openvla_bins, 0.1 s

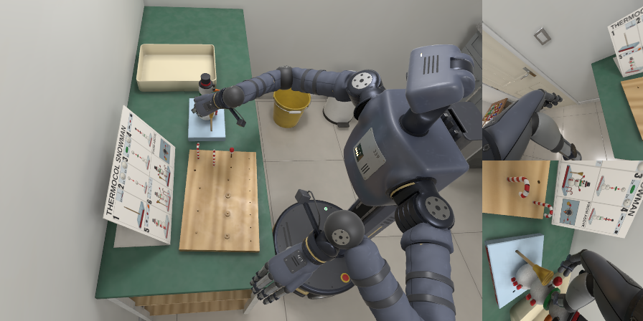R -138 -220 1211, -15 -36 92, -87 48 5, 38, tips 15 20 124, 23 73 125, 6 73 125, -10 41 65, -21 40 59. L 83 263 721, -7 54 84, 87 -37 31, 96, tips 15 12 123, 21 -106 124, 4 -106 125, -13 -107 122, -28 -104 102. Base. Camera 1090, 7 -54 -84

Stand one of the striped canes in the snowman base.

128 130 123 128 128 128 101 128 128 128 128 128 128 128 128 128 128 128 128 128 128 128 128 128 128 128 128 128 255 128 128 128 128 128 128 128 128 128 128 128 128 128 128 128 128 128 128
